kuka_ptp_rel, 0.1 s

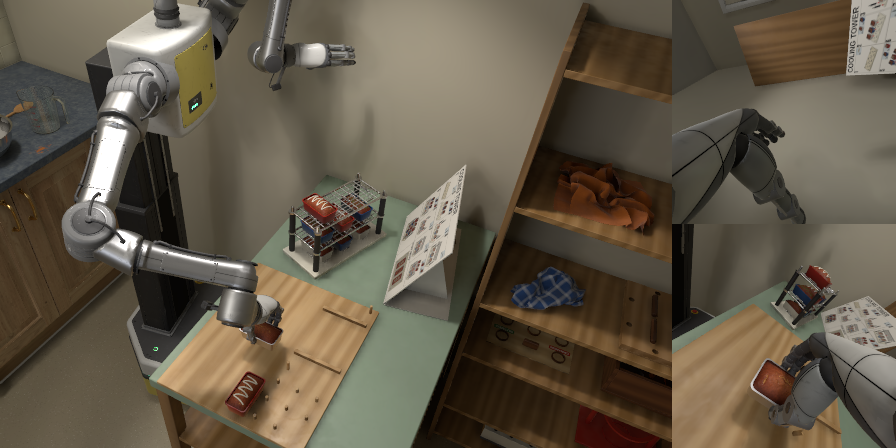R joints 15 73 -32 93 110 -61 -78, 485 -480 101, 0 0 -100, 18 98 0, 49, tips 13 18 134, 25 83 135, 7 83 135, -11 84 131. L joints 144 24 -128 139 -107 101 -73, 456 230 515, 31 88 -37, -92 18 -35, 104, tips 9 10 133, 25 -112 135, 6 -113 135, -11 -113 131. Torso joints 929. Camera 836 -1297 1245, -16 74 -66, 96 27 7

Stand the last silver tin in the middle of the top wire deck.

R: PTP_REL {A1 0.42, A2 0.67, A3 -0.24, A4 3.63, A5 -1.60, A6 1.62, A7 4.72}
R: GRIP(34.3)
